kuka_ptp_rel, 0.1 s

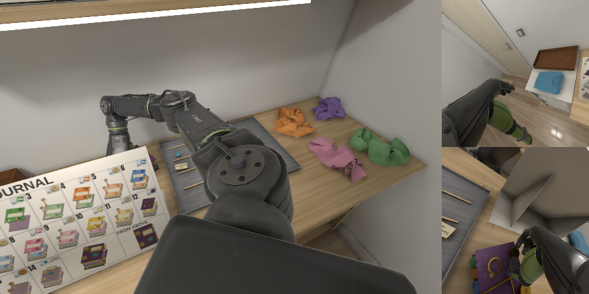R joints 71 51 -82 42 115 -95 -124, 476 -441 67, 2 -6 -100, -38 92 -7, 10, tips 16 30 107, 18 65 109, 6 45 69, -10 42 62, -22 40 56. L joints 126 44 -82 88 89 -98 44, 498 221 523, 0 0 -100, -100 0 0, 96, tips 15 12 123, 21 -106 124, 4 -106 125, -13 -107 122, -28 -104 102. Torso joints 451. Base. Head -75 45. Camera 45 -80 623, 18 -69 -70, -97 -26 0

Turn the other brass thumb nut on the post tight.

R: GRIP(12.1)
R: SET_thumb({thumb_x -0.8, thumb_y -5.1, thumb_z 0.9})
R: SET_index({index_x -0.4, index_y 5.8, index_z 0.8})
